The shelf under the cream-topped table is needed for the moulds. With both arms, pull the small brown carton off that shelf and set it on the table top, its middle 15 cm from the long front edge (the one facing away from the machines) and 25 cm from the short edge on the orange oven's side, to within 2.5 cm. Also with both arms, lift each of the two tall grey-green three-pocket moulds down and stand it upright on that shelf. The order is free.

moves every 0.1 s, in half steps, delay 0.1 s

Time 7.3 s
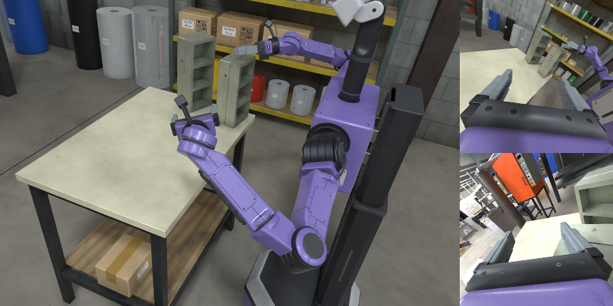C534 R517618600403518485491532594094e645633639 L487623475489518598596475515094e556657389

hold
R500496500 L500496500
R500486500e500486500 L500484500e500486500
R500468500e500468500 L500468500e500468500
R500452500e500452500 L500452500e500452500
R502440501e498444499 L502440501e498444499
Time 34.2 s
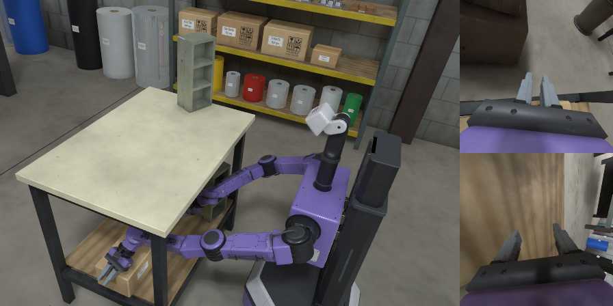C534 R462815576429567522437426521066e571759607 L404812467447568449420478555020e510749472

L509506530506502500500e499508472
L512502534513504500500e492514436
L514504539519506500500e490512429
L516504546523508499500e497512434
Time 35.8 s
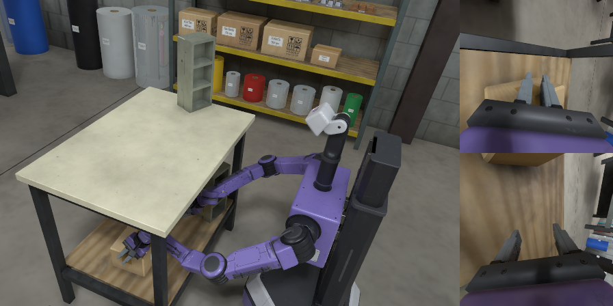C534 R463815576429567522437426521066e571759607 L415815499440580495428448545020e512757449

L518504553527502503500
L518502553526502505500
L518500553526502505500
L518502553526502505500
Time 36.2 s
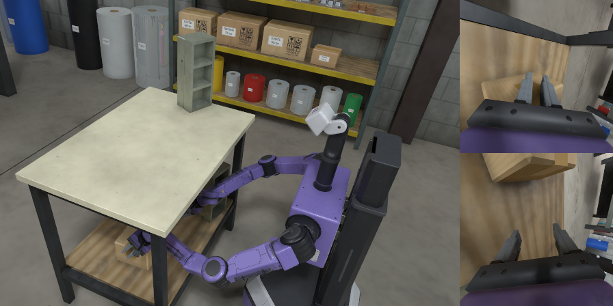C534 R463815576429567522437426521066e571759607 L418815508438578509430440537020e514760448

L518502553526502505500
L516502552524500504500
L516500546521500505500
L512500534518500504512
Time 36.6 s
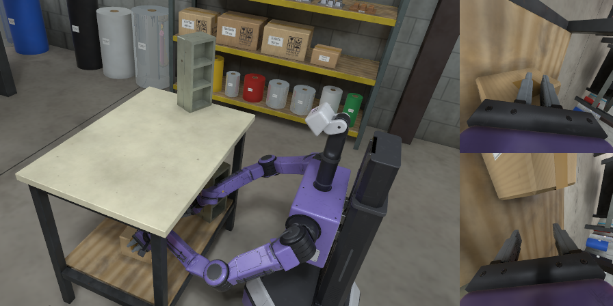C534 R462815576429567522437426521066e571759607 L421815517436574520431433528020e515764448

L504504499
L500508470505500504525
L513522456504500506500e514508448
L534534463506502508514
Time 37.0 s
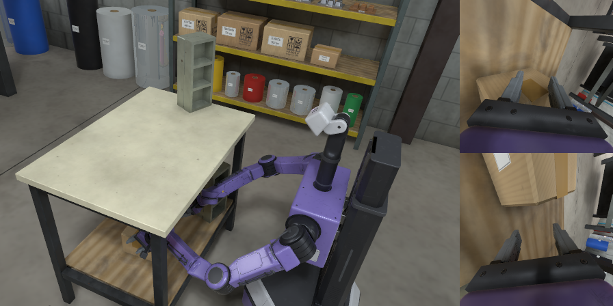C534 R462815576429567522437426521066e571759607 L422817515434571524433430524052e517766443

L544540475506504508500
L544536483506504508500
L529524491
hold
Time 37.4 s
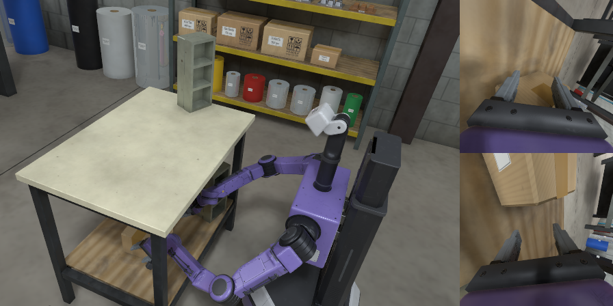C534 R462815576429567522437426521066e571760607 L430823511431567528437426523066e522769435

hold
hold
R482510496
R465520492
R449530489500502500500
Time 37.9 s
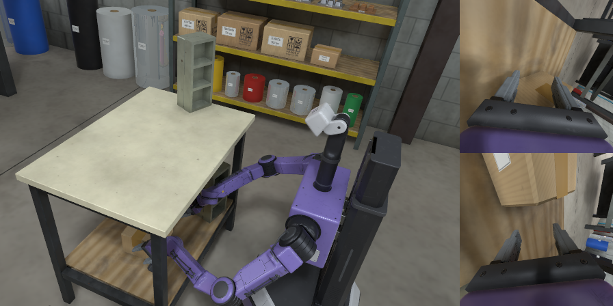C534 R462815576429567522437426521066e571760607 L430823511431567528437426523066e522769435

R445532488 L499500502
R450532492 L495500509
R458530492 L492500518499498502500
R472522488 L494500525
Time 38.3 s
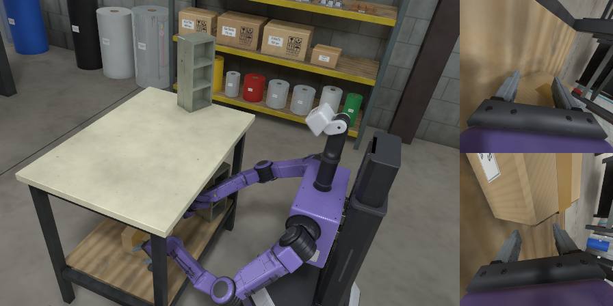C534 R452821574429567523437426522066e564761593 L430823512431567528437426523066e522769436

R482510479 L501498528
R489502475 L506498525
R491500476 L509498522
R494500481 L507500517
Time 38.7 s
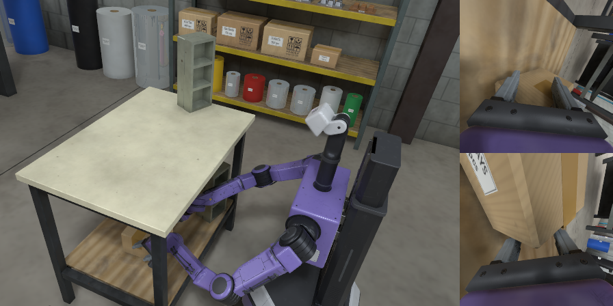C534 R448823571429567523437426522066e562761587 L430823517431567527437426523066e521770440

R494500485 L506500515
L508500515
R496500486
hold
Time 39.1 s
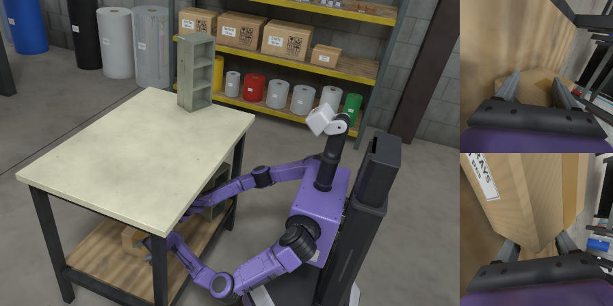C534 R448823571430567523437426522066e562761586 L430823517430567526437426522066e521770440

hold
R498494487 L506496513
R498482487e501488492 L506482513e501486504
R498466487e501472492 L506466513e502468507
R498452489e501458490 L506452513e502456507
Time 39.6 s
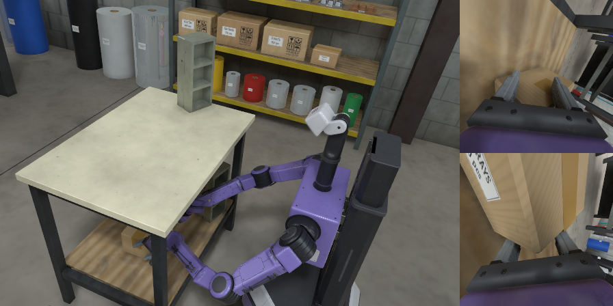C534 R448823571430567523436426522066e562759586 L430822517430567526437426522066e521768440

R498456487e501460492 L508458513e500460506
L506476513
R498486487 L506490513
hold
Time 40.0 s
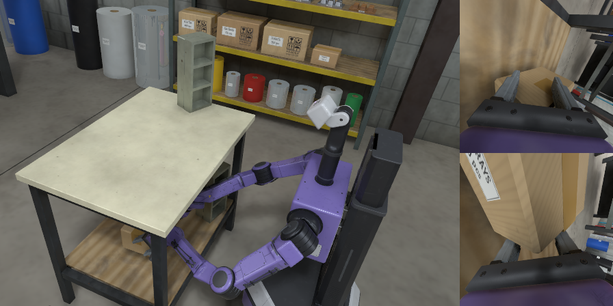C534 R448817571430567523436426522066e562754585 L430816517430567526437426522066e521763440

hold
hold
R496494488
R498494487 L509496511
R511494485 L521496512
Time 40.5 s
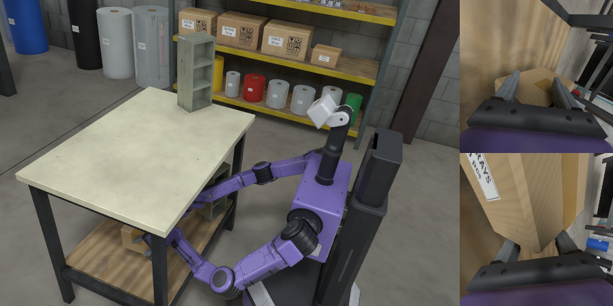C534 R448817571430567523436426522066e562754585 L430816517430567526437426522066e521763440

R531494483 L541496510
R557494481 L567496508
R577494478 L587496504
R595496475 L602498503
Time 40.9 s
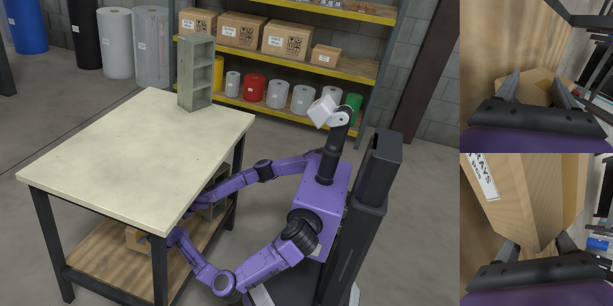C534 R457816570430567523436426522066e566755595 L438816516430567525437426522066e524764435

R604496474e550512572 L611498502
R610498474e550512565 L616498501
R610498474497500501500e548510557 L618498500
R610498474e544506551 L618498500503504499500
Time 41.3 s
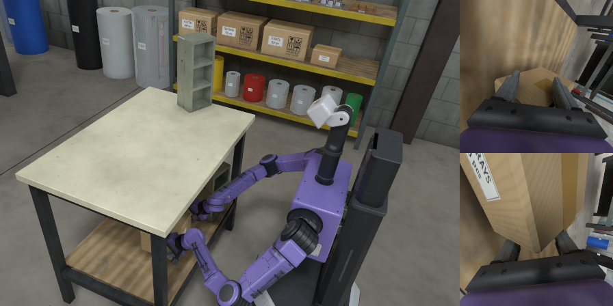C534 R475816568430567523437426522066e575757608 L456816514430567526437426522066e529764425

R611498472e542504544 L616498499
R611496472500500500500e540502539 L616498499503506499500
R611498472e538502532 L616498499
R611498472500502500500e535502529 L616500499
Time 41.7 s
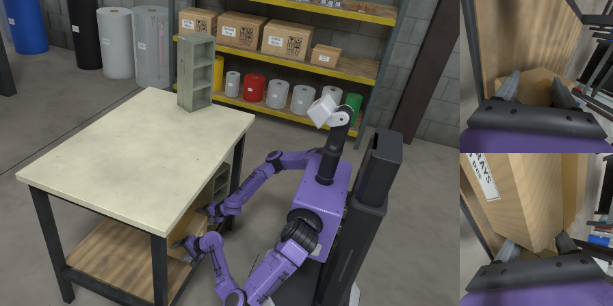C534 R495816565430567524437426523066e583757616 L475816512431567527437426523066e534764418

R611500472e534504524 L617500497502504501500
R611498470e531506521 L617500497
R610498470499500502500e530506517 L617498497502504501500
R610498470e527506513 L617500497
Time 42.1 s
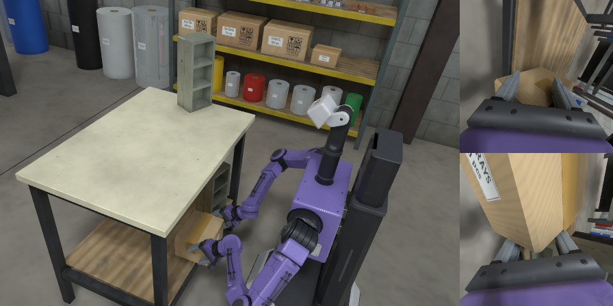C534 R514817562430567525437426523066e590758621 L494817510431567527437426524066e539764413

R610498470e525508508 L615498497502504501500
R610500470500500500500e523510508 L615500497503506499500
R608498469498502499500e521514501 L615500497
R605498470 L611500496
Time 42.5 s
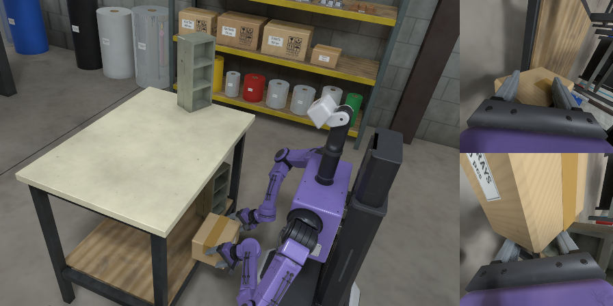C534 R534817559431567526437426524066e595759623 L513817507432567528438426525066e544765409

R599498470 L605498496502504501500e538520494
R581498473499500502500 L589498499502504501500e535520495
R563498477 L571498503
R536498482 L544498507
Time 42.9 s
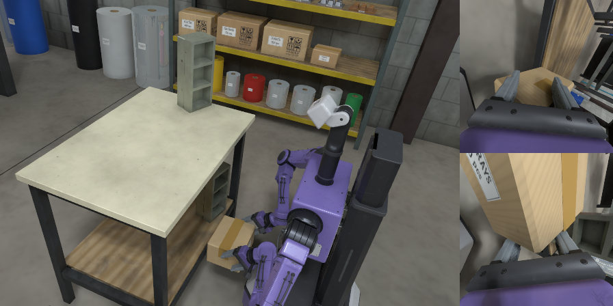C534 R549818557431567527438426525066e598761623 L528818505432567529438426526066e550767408

R513496486 L524496510
hold
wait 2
R496490488 L507490511
R496482488e496492494 L507482511e503492503
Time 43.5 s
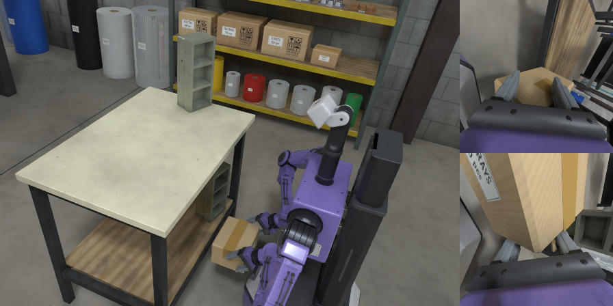C534 R552818556431567527438426525066e598761623 L530818504432567529438426526066e551767408

R496470488e496478494 L507470511e503480503
R495458490e496466492 L506460513e503466505
R495448490e494456494 L506450513e503458505
R496438488e493450496 L504440512e501452504
